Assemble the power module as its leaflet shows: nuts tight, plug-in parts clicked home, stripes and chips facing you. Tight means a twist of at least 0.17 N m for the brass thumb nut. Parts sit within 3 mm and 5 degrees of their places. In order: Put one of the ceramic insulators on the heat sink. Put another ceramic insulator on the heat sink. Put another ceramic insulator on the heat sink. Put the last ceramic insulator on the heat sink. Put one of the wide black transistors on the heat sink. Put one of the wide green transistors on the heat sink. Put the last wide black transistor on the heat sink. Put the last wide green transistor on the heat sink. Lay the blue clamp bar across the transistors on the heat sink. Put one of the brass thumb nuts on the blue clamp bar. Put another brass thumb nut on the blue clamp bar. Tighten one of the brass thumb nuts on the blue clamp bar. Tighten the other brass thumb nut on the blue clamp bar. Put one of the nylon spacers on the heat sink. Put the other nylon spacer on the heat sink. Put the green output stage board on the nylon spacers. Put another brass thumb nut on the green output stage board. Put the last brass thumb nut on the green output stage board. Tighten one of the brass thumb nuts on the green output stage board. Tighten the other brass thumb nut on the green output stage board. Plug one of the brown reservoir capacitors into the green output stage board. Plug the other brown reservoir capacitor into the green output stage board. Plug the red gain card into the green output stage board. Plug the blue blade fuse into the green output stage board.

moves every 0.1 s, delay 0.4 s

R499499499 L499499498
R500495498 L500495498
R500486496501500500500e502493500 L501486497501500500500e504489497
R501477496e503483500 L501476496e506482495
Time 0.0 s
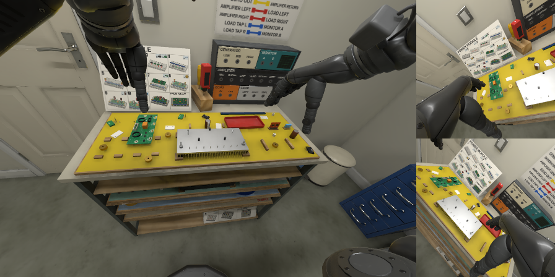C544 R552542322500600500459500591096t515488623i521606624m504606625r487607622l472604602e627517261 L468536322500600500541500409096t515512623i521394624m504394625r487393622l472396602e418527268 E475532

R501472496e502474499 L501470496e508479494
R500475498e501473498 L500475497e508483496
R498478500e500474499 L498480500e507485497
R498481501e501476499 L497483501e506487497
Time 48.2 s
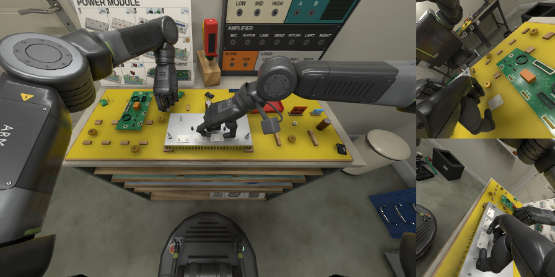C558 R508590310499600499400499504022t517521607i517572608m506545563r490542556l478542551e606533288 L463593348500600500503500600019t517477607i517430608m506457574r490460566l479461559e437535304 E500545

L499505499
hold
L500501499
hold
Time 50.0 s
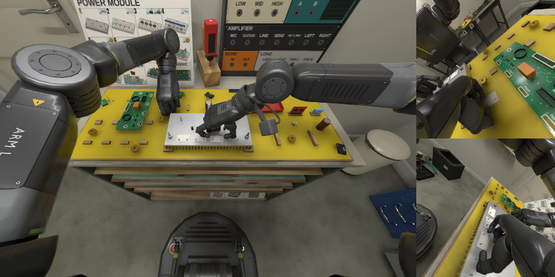C558 R508592310500600499400500505028t515518607i516575607m506545563r490542556l478542551e605534289 L463600348500600500502500600011t518472606i517435607m506457574r490460566l479461559e437539305 E500545

Lm500500497r500500497l500500498
R499499499 Lm500500497r500500497l500500498
R499494499t501497500
R500487499i499505501 Lm500500497r500499497l500499498
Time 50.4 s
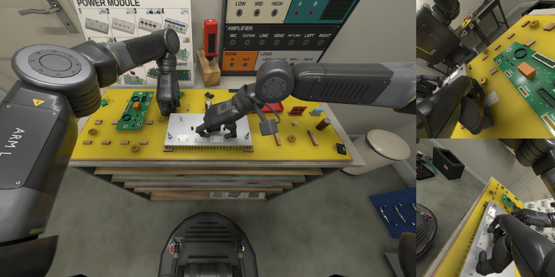C558 R508592310500600499400500504029t515516607i516576607m506545563r490542556l478542551e605534289 L463600348500600500502500600011t518472606i518435607m506457570r490460562l479460555e437539305 E500545

R505476499t501500500
R516471499500501500500t500502500i500499500m500499505r500498502l500499501
R532474499500503500500t500502499i500497499m500499506r500499506l501498505e524493477 Lm500499498r499499499l500499499
R545482498500504500500t500502499m500500506r500499505l500498504e533499468 L499500499
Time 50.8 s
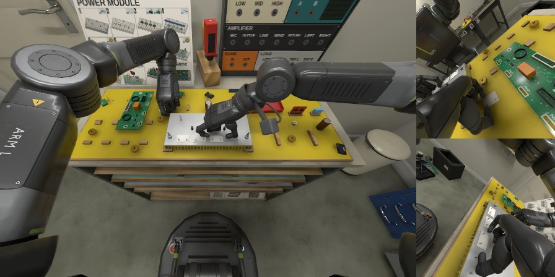C558 R508591310500600498400500504033t516514607i516578608m506545563r490542556l478542551e605533288 L463600348500600500502500600011t518472606i518435607m506457567r490460559l479460553e437539305 E500545

R551491497500504500500i500498500m500500506l501498506e535507464 L499496499
R553496498500504500500m500499505r500500502e534513462 L499492499m500499499r500498499
R553498498500503499500m500499504r500500502l501500504e530513462 L500484498
R553498497500503499500r500500502l500500502e526512461 L501476497500498500500
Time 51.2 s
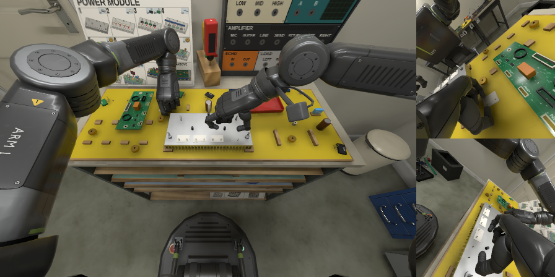C558 R518580310499600499400500507031t516516607i516579608m506544568r490540560l478540554e612530283 L463600348500600500502500600011t518472606i518435607m506456564r490459557l478458551e437539305 E500545

R553499497500504499500r500500502e522512462 L506466494500488500500
R553500497500504499500r500500502e518512463 L512461489500477500500e488477494
R552500498500504499500r500500502 L518471485500468500500e478478491
R552498498500504499500 L522484482500462499500e466487489
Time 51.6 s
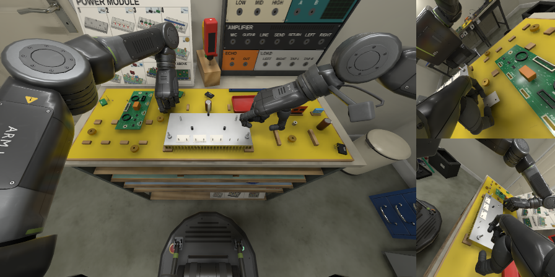C558 R540579309499600499401499512029t516517607i516577608m506543573r490540563l479539559e626535266 L463595347500600500502500600012t518472607i518435608m506455563r490457556l478458551e436537304 E500545

R553499498500504499500 L523494481500458499500e458499489
R552499498500504499500 L523496481500458499500e455509488
R552499498500503499500 L524498481500458499500e458508486
R552499498500503499500 L524498482500458499500e464498483
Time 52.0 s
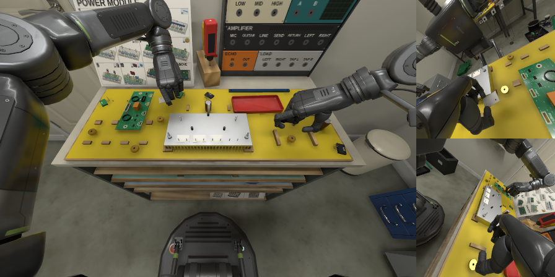C558 R560579309499600500402499518029t516517607i516577608m506543574r490540565l478539559e634540249 L468584344499600500473499596012t518472607i518435608m506455562r490457556l478458551e431529302 E500545

R552502498500504499500 L524497482500458499500e470488481
R551507498500504499500 L525497481501457499500e476480480
R544518498500503499500 L524498481501458499500e485474481
R534527499500502499500 L524498481501458498500e495464481
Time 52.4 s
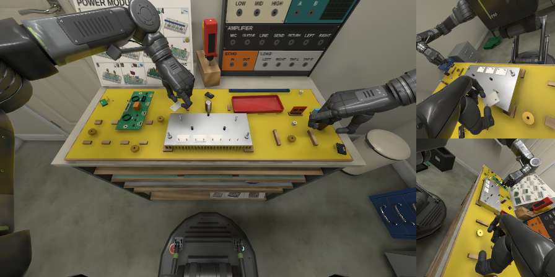C558 R586579308499600500403499524029t516517607i516577608m506543574r490540566l478539559e638544236 L479582336499600500419499558012t518472607i518435608m506455562r490457556l478458551e413529297 E500545

R519529499500502499500 L523500482500459498500e510452481
R506522500 L524498482501461499500e532435478
R500513499 L522498482500464500500e556425472
L520498484500467499500e579424462
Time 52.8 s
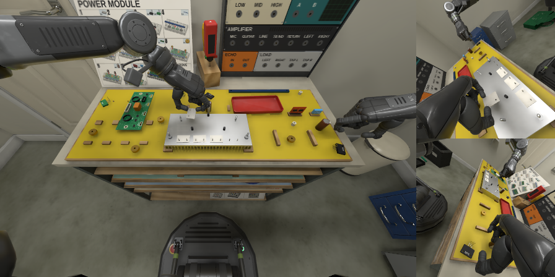C558 R606585308500600500404500529029t516517607i516577608m506543574r490540566l478539559e639547230 L490581329499600500400499501012t518472607i518435608m506455562r490457556l478458551e404521289 E500545

L516498487501469499500e590436455
L511498490501476500500e572460462
L507498492499483500500e546481476
L505499494499486499500e533490483
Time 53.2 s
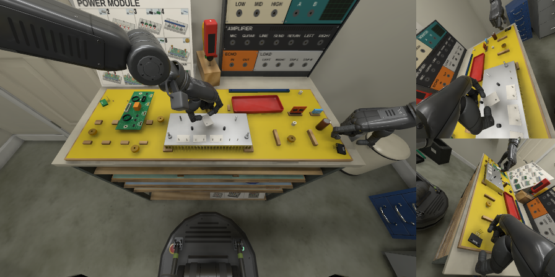C558 R609593308500600500405500530029t516517607i516577608m506543574r490540566l478539559e639549228 L500581321500600499414499449012t518472607i518435608m506455562r490457556l478458551e416496280 E500545

L506499494500487499500e528493485
L508499493501487500500e520496490
L509498493501487500500e510499497
L512499491500478500500e507503503
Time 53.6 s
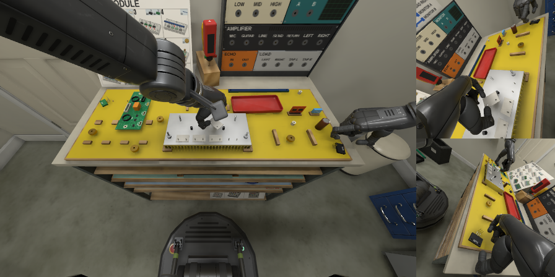C558 R609594308500600500405500530029t516517607i516577608m506543574r490540566l478539559e638549228 L504581318500600500435499424012t518472607i518435608m506455562r490457556l478458551e444478266 E500545

L518501486500467499500e513507509
L521508483500464500500e523512514
L519515485500468500500e529515518
L512518489500479500500e524516518
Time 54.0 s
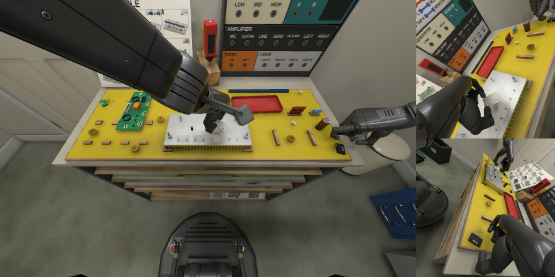C558 R609594308500600500405500530029t516517607i516577608m506543574r490540566l478539559e638549228 L508581316500600501451500413012t518472607i518435608m506455562r490457556l478458551e452476261 E500545

L504516495500491500500e512513515
L499510499e504508510
hold
hold
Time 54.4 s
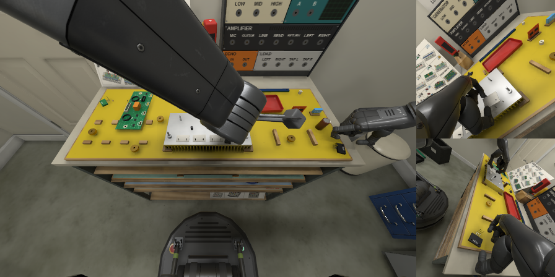C558 R609593308500600501405500530029t516517607i516577608m506543574r490540566l478539559e638549228 L516585310500600500496500400012t518472607i518435608m506455562r490457556l478458551e460480266 E500545

hold
hold
hold
hold
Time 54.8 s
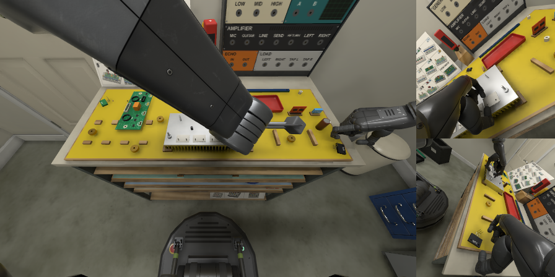C558 R609593308501600500405500530029t516517607i516577608m506543574r490540566l478539559e638549228 L517589309500600500500500400012t518472607i518435608m506455562r490457556l478458551e463483270 E500545

L499499500
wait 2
L498499499500499495500e490503508
L498499499500498491500e481506514
L498500499500499493500e484507514
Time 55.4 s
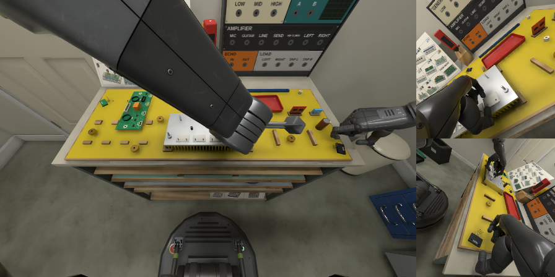C558 R609593308500600500405500530029t516517607i516577608m506543574r490540566l478539559e638549228 L517589309500600500499500400012t518472607i518435608m506455562r490457556l478458551e463483270 E500545

L498501499e492507511
L500501499e496507509
L500502499e496508510
L499502499e496508509
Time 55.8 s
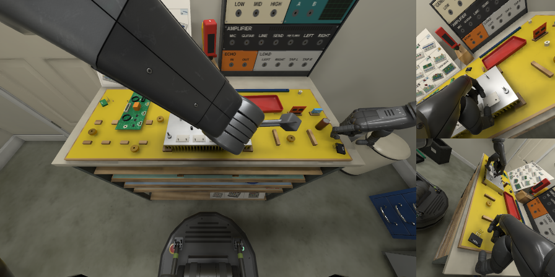C558 R609593308500600500405500530029t516517607i516577608m506543574r490540566l478539559e638549228 L516589309506600500501500400012t518472607i518435608m506455562r490457556l478458551e459484273 E500545

L498501500e497506508
Le499504505
hold
hold
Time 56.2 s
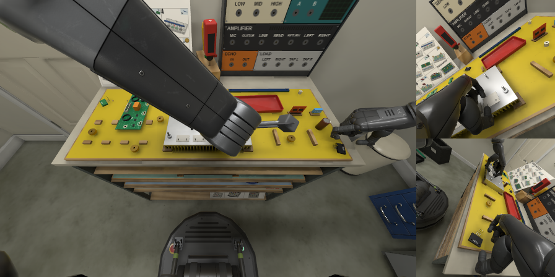C558 R609593308500600500405500530029t516517607i516577608m506543574r490540566l478539559e638549228 L517590309508600500501500400012t518472607i518435608m506455562r490457556l478458551e456487278 E500545

hold
L499502499e500505505
L499505499e499509509
L499505499e498510510
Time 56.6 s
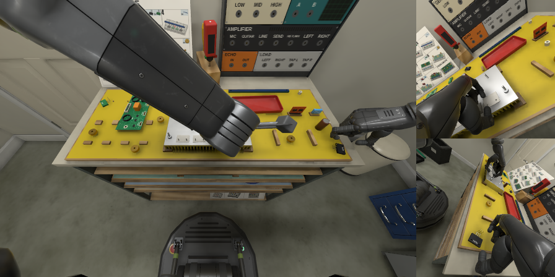C558 R609594308500600500405500530029t516517607i516577608m506543574r490540566l478539559e638549228 L517591310508600500501500400012t518472607i518435608m506455562r490457556l478458551e454489280 E500545

L499503499e498508508
Le499505505
hold
hold
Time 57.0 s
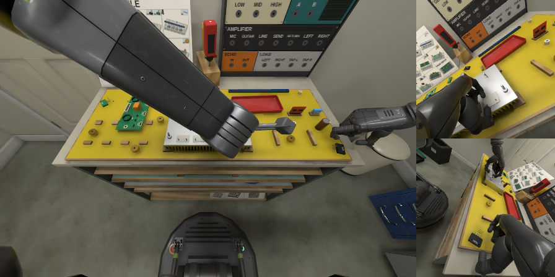C558 R609594308500600500405500530029t516517607i516577608m506543574r490540566l478539559e638549228 L517592310508600500501500400012t518472607i518435608m506455562r490457556l478458551e454491282 E500545

hold
Rt501505500i501495500 Lt500497499i500504499
Lt500500501i500501500e498505504
Ri500495500 Lt500501500i500499500
Rt500503500i500496500 Lt500502500i500498500
Lt500503500i500497500
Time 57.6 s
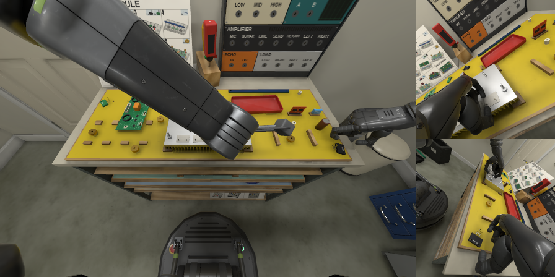C558 R609594308500600500405500530029t516517607i516577608m506543574r490540566l478539559e638549228 L517593310508600500501500400012t518472607i518435608m506455562r490457556l478458551e453493284 E500545

Lt500504500i500496500
Rt500502500 Lt499505501i499495500
Rt500500499i501498499 Lt499504500
Ri500500499 Lt499503500
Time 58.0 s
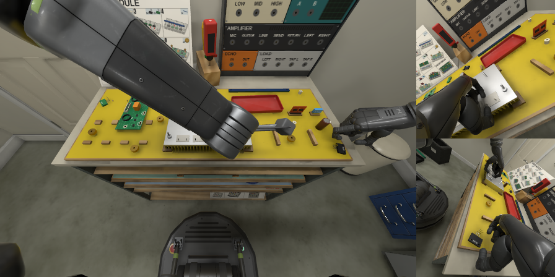C558 R609593308500600500405500530021t517522607i517571608m506543574r490540566l478539559e638549228 L517592309508600500501500400013t517473607i518435608m506455562r490457556l478458551e452493285 E500545

Rt500501500i500501500
Rt500501500i499501500 Le499504504
Lt500499500e497506506
Lt500498500m500502512r500503510l501503509e496508507
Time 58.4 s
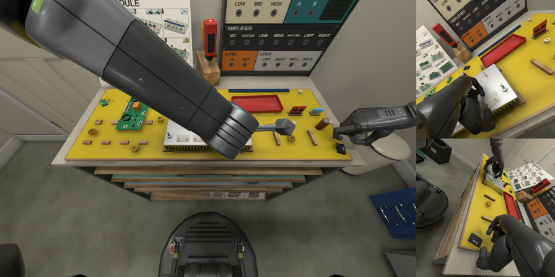C558 R609593308500600500405500530017t517524607i517569608m506543574r490540566l478539559e638549228 L517592309508600500501500400020t517477607i517430608m506455562r490457556l478458551e452493285 E500545

L499498499t500498499i500502499m500502511l501503508e496508506
R499498499 L499495499t500496499i500505499m500500506r500501505l501501504e493507506
L499489499t500499500i499500500m500499503r500500502l500500502e491504504
L494480501i499498501r500500502e484496498
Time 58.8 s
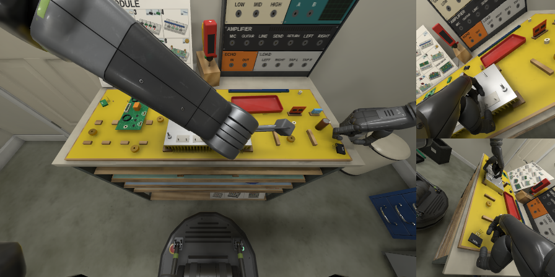C558 R609594308500600500405500530017t517524606i517570607m506543574r490540566l478539559e638549228 L517593310508600500501500400022t516479607i517429608m506455562r490457556l478458551e451495286 E500545

L485471505501502500500r500500502e469496497
L472471510501506500500i500499500r500500501e452503498
L458480516501509501500e440506495
L449490520500510501500e437508489
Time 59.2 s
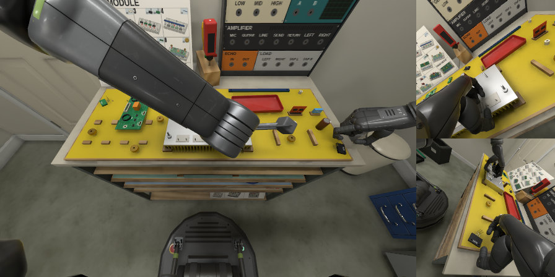C558 R609593308500600500405500530017t517524606i517570607m506543574r490540566l478539559e638549227 L517590309508600500501500400016t517475606i517432607m506456572r490459564l479461558e448497288 E500545

L447495521501511501500e437512485
L447498520501511501500e440516482
L447499520501511501500e444518478
L446499521500511501500e448520475
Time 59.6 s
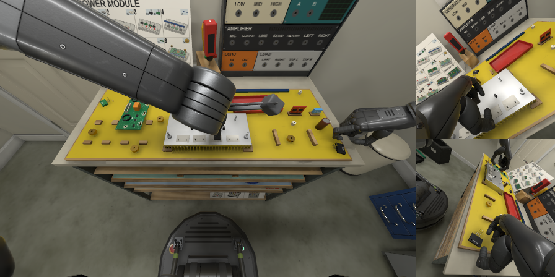C558 R609593308500600500405500530017t517524606i517570607m506543574r490540566l478539559e638549228 L506580314507600501493501400018t517476606i517429608m506456574r490460566l479461560e429498286 E500545

L447499521501511501500e450529476
L447499521501511501500e454534476
L446499520501511501500
L446499521500511502500
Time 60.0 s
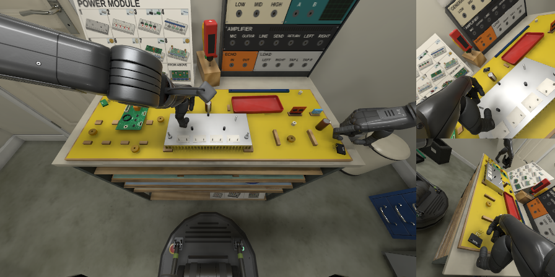C558 R609593308500600500405500530017t517524606i517570607m506543574r490540566l478539559e639549228 L484579323506600500478502403018t517476606i517430608m506456574r490460566l479461560e403504279 E500545

L447498521501511502500
L447499521501512501500
L447500520501512501500e486518486
L446499521500511502500
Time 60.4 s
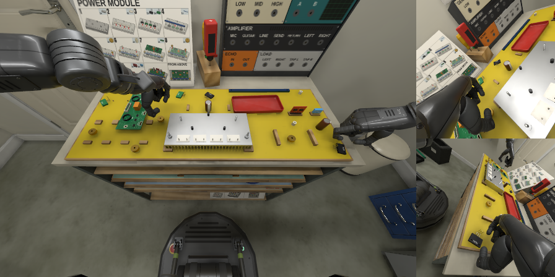C558 R609593308500600500405500530017t517524606i517570607m506543574r490540566l478539559e639549228 L462579332505600500462502407018t517476606i517429608m506456574r490460566l479461560e384516268 E500545

L447499521500511502500
L447499521501511501500
L447500520501512501500
L447500520501512502500e504506511
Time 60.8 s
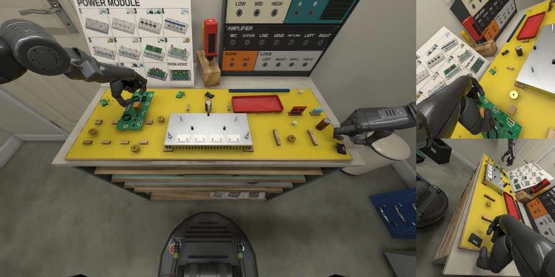C558 R609593308500600500405500530017t517524606i517570607m506543574r490540566l478539559e639549228 L440579341504600500448502415018t517476606i517429608m506456574r490460566l479461560e375525260 E500545

L447502521500511502500e508503517
L452510519500510502500e511508521
L458524517500509501500e512513523
L470529512501507501500
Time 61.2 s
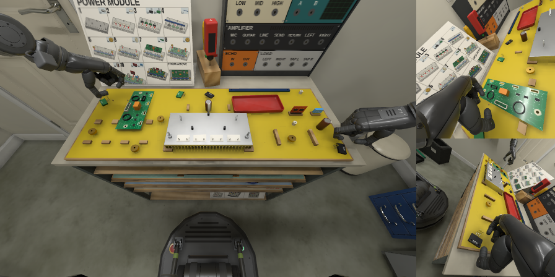C558 R609593308500600500405500530017t517524606i517570607m506543574r490540566l478539559e639549227 L417579350503600500435501424018t517476606i517429608m506456574r490460566l479461560e374531260 E500545

L485528505
L495520500
hold
L500501499
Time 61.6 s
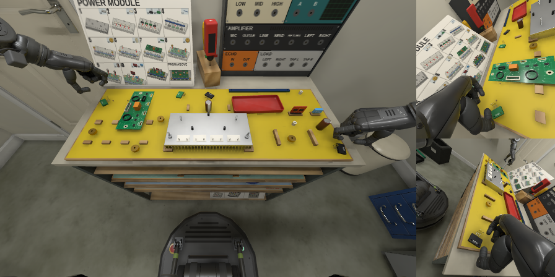C558 R609593308501600501405500530017t517524606i517570607m506543574r490540566l478539559e639549228 L397584358501600499424500435018t517476606i517429608m506456574r490460566l479461560e378535268 E500545

hold
hold
hold
hold
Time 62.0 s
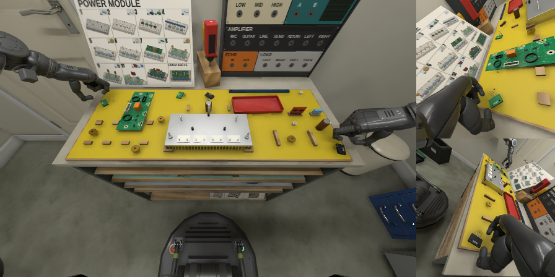C558 R609594308501600500405500530017t517524606i517570607m506543574r490540566l478539559e639549227 L393593360500600499422500437018t517476606i517429608m506456574r490460566l479461560e379539271 E500545

L501498499
hold
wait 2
R500506499
R500512499
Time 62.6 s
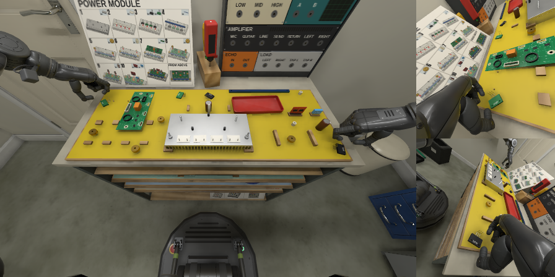C558 R609594308500600500405500530017t517524606i517570607m506543574r490540566l478539559e639549228 L393594360500600500422500437018t517476606i517429608m506456574r490460566l479461560e379539271 E500545

R500514499
R500512499
R499509499
R499505499
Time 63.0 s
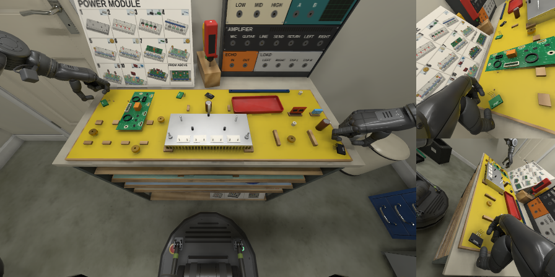C558 R609596308501600500405500530017t517524606i517570607m506543574r490540566l478539559e639549228 L394593360500600500422500437018t517476606i517429608m506456574r490460566l479461560e379539271 E500545

R500502499
hold
R500500499i500500501
hold
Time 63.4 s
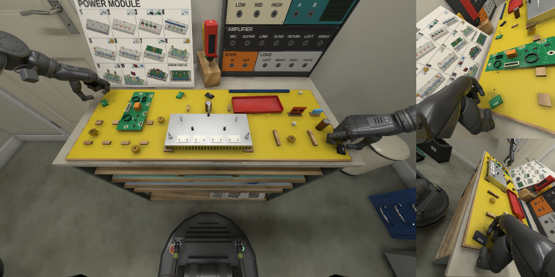C558 R609600308500600500405500530017t517524606i517570607m506543574r490540566l478539559e639549228 L394593360500600500422500437018t517476606i517429608m506456574r490460566l479461560e379539271 E500545

L500499499
R500501499
hold
hold
Rt501505500i501496501
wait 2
Ri500495500
R502502498t500501500i500495500
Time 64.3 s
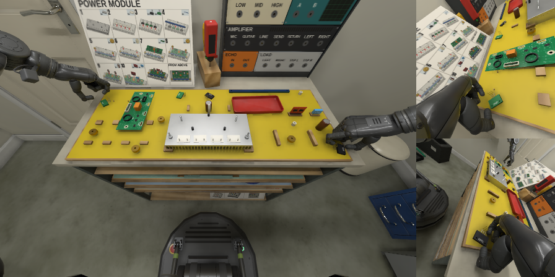C558 R609601308500600501405500530017t517525606i517569607m506543574r490540566l478539559e639549228 L394594360500600500422500437018t517476606i517429608m506456574r490460566l479461560e379539271 E500545

Rt500501500i500495500
Rt500502500i501496500
Rt500499500i500500501
Rt500501499i500498499
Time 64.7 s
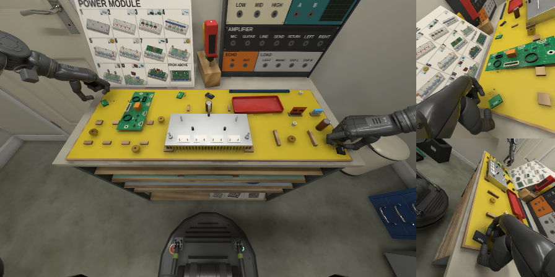C558 R609601308500600501405500530011t518529606i518566607m506543574r490540566l478539559e639549228 L394594360500600500422500437018t517476606i517429608m506456574r490460566l479461560e379539271 E500545

Rt500503498i500496498m500500497r500500497l501501498
Rt500505498i501494498
Rm500500497r500500497l501501497
R501499499m500500497r500500497
R501495499m500500497r500500497l500500498
R501489499500500500500t501505498i501494498m500500497r500500497l500500498
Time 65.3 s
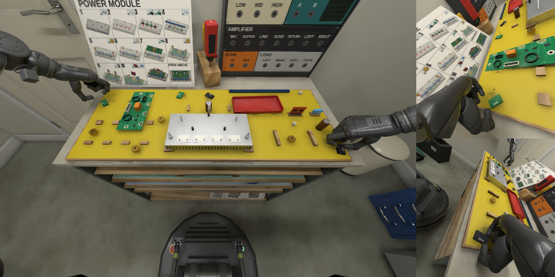C558 R609601308500600501405500530008t518531605i518564607m506543572r490540564l479539558e639549228 L394594360500600500422500437018t517476606i517429608m506456574r490460566l479461560e379539271 E500545

R500482499i501493498m500500497r500500497l500500498
R496471499500501500500m500500497l500501498
R491458499500502500500t500506498m500500497r500501497l500501498
R481455499500505500500
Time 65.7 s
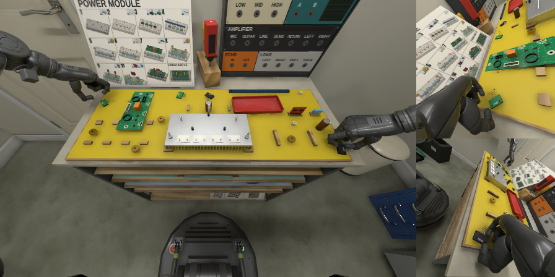C558 R609600308500600500405500530008t518531606i518563607m506543568r490540561l479540555e639549228 L394593360500600500422500437018t517476606i517429608m506456574r490460566l479461560e379539271 E500545

R467461499500510500500m500501498l500501498
R456473500499513500500r499501499
R448485500500515500500
R445494500500516501500
